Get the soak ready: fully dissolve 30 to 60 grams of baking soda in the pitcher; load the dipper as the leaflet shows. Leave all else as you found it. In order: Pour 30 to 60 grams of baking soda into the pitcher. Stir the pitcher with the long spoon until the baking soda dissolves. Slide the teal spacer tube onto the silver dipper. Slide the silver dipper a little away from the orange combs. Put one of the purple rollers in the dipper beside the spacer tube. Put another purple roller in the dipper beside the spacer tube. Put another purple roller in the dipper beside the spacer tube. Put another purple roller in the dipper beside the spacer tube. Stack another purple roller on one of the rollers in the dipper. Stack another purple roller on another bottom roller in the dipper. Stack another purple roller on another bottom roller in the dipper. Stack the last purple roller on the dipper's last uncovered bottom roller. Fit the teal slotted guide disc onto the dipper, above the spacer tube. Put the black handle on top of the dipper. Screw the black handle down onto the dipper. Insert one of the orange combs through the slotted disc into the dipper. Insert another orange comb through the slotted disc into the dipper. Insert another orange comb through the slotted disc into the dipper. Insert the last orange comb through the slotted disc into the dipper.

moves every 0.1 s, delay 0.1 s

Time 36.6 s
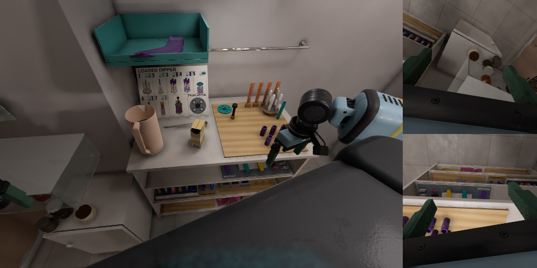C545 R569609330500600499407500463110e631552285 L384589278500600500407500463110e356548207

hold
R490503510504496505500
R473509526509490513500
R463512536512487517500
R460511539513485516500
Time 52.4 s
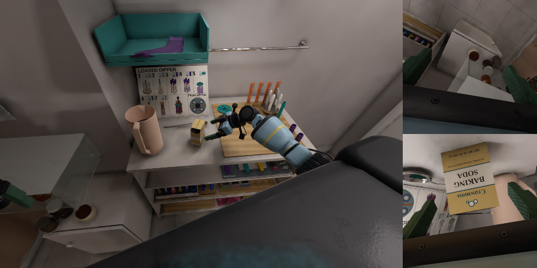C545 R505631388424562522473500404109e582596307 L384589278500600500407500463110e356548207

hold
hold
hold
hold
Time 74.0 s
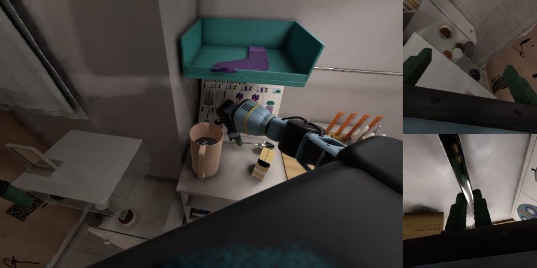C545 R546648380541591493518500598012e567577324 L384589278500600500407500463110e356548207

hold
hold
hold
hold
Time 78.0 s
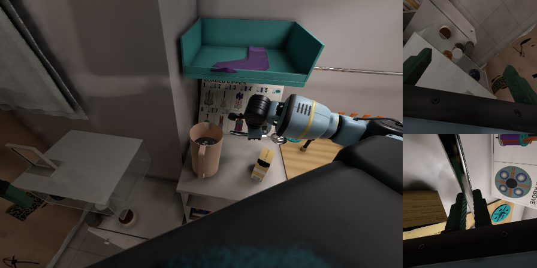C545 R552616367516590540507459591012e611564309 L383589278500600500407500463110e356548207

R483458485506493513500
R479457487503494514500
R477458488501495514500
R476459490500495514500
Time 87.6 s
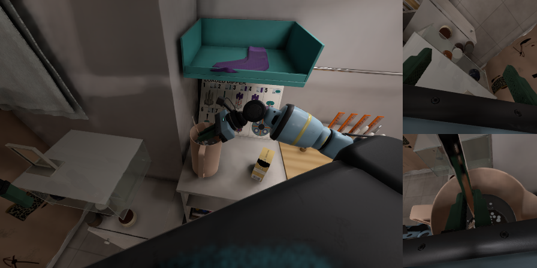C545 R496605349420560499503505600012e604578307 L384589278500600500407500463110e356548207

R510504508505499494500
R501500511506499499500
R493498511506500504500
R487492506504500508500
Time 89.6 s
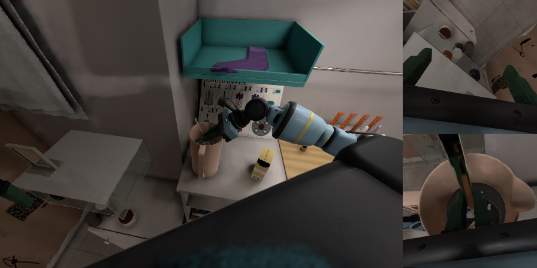C545 R499606351424565502502500600012e605577307 L383589278500600500407500463110e356548207

hold
hold
R496498504503500502500e499498502
R492496508506500504500
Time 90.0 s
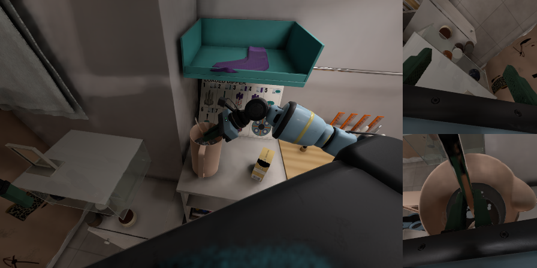C545 R498606352423564503502499600012e605577308 L383589278500600500407500463110e356548207

R488491506505500507500
R484487501502500509500
R486487496498499509500
R491491491494499507500
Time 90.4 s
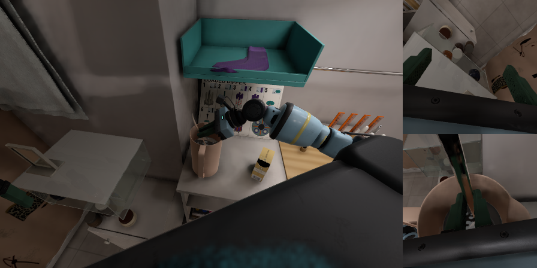C545 R493601353416554504502496600012e603579308 L384589278500600500407500463110e356548207

R499499490493500502500
R506506490494500496500
R512511494496500492500
R516513498499500490500
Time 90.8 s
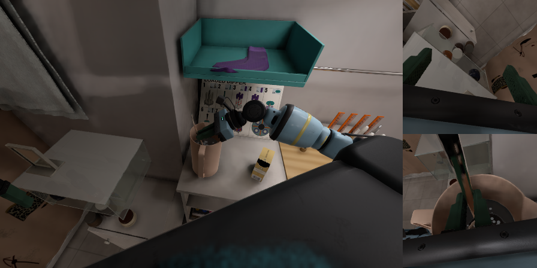C545 R494603349417556500502504600012e603579307 L384589278500600500407500463110e356548207

R514510503503500491500
R510505509505499494500
R502500512506499499500
R493497511506500503500
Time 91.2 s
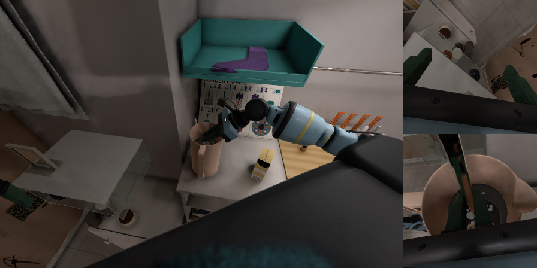C545 R499606352423564503502498600012e605576308 L383589278500600500407500463110e356548207

R487492506504500507500
R484487501501500510500
R486487495498500510500
R491491491495500507500
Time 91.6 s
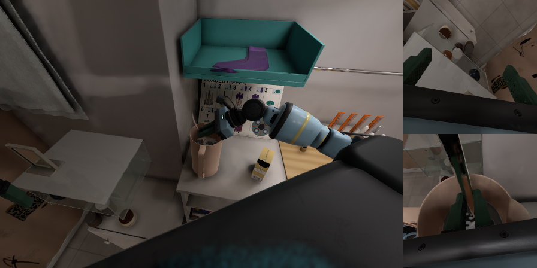C545 R493602353417555504502496600012e603579308 L384589278500600500407500463110e356548207

R499498489493500501500
R506505490493500496500
R512511494496500492500
R516514498500499490500
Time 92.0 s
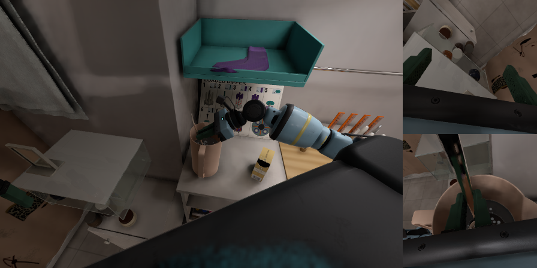C545 R495603349418558499503505600012e604578307 L384589278500600500407500463110e356548207

R514510504503499491500
R510505509505500494500
R502501511506500499500
R494498510506500503500
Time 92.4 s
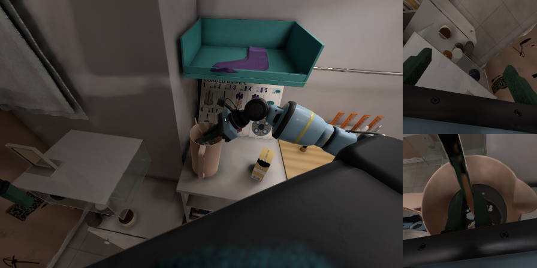C545 R499606352423564503502498600012e605577308 L383589278500600500407500463110e356548207

R487491506504500507500
R484486502502500510500
R486487496498500510500
R491491491494500507500
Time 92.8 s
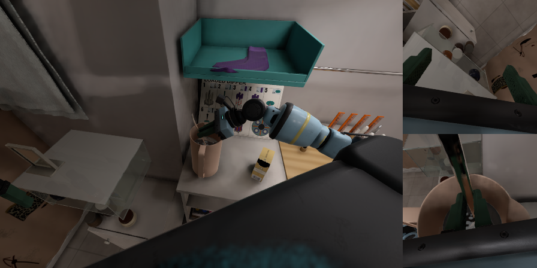C545 R493601353416554504503496600012e603579307 L384589278500600500407500463110e356548207

R498499489493500501500
R505506490494500496500
R512511494496499492500
R516513498499499490500
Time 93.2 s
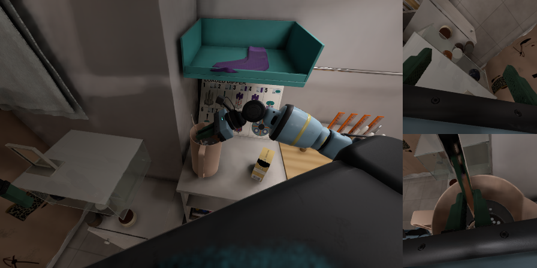C545 R494603349418558499502505600012e604579307 L384589278500600500407500463110e356548207

R515510504503500491500
R510505509505500494500
R502501511506500499500
R494497510506500504500
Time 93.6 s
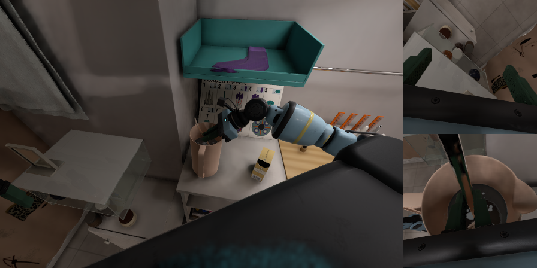C545 R498606352423564503502498600012e605577308 L383589278500600500407500463110e356548207

R487492506504500508500
R484486501502500510500e495504502
R486487496498500509500
R491491492495500506500
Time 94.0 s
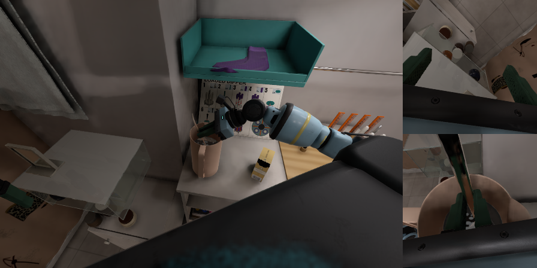C545 R493602353417555505503495600012e603578308 L384589278500600500407500463110e356548207

R499498490493500501500
R506505490493499496500
R512511493496499492500
R516514498500500490500
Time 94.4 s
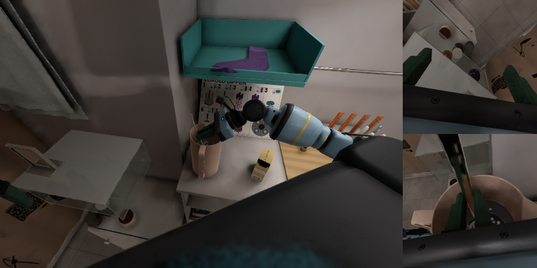C545 R495603349418558499502505600012e604578307 L384589278500600500407500463110e356548207

R514511504503500492500
R510505509505500494500
R502500511506500499500
R494497510506500503500
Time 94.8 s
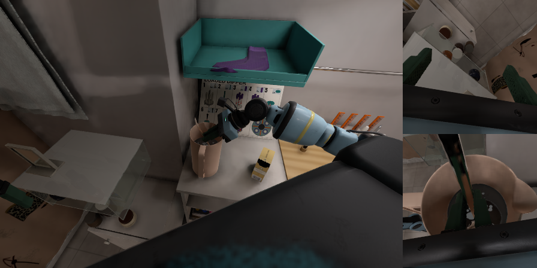C545 R499606352423564503502498600012e605576308 L384589278500600500407500463110e356548207

R487492506504500507500
R484487502501500510500
R486487496497500510500
R491491491495500507500
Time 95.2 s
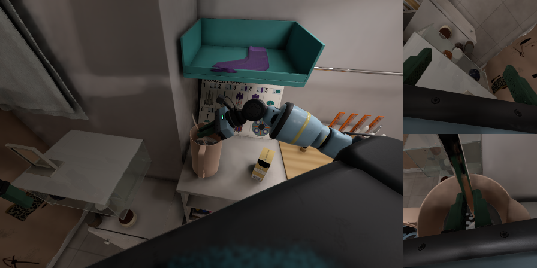C545 R493601352416554504503497600012e603579308 L384589278500600500407500463110e356548207

R498498489494499501500
R505506490493499496500
R512511494496500492500
R516514498500500490500
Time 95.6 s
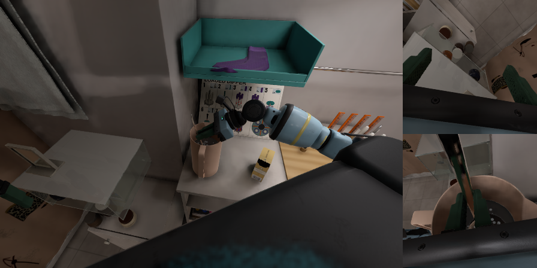C545 R494603349418557499502505600012e604578307 L384589278500600500407500463110e356548207

R515510504503500491500
R510505509505500494500
R502500511506500499500
R494497510506500503500
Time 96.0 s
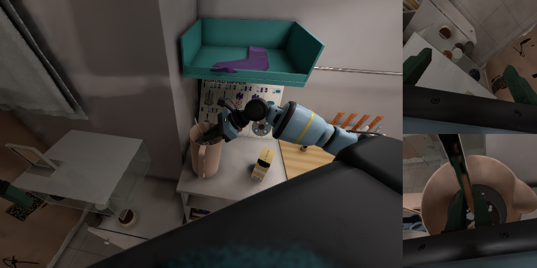C545 R498606352423564503502498600012e605576308 L384589278500600500407500463110e356548207

R487491506504500508500
R484487501501499510500
R486488496498500509500
R491491492495500507500
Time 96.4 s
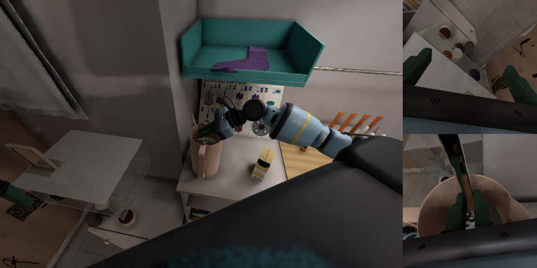C545 R493602353417555504502495600012e603579308 L384589278500600500407500463110e356548207

R499498489493500501500
R506505490493500496500
R512511494496499492500
R515514498500499490500
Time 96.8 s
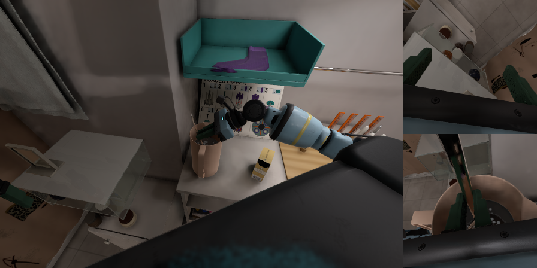C545 R494602349417556499503505600012e603579307 L384589278500600500407500463110e356548207

R514510504503500491500
R511505508505500494500
R506501507
R502500502501500499500
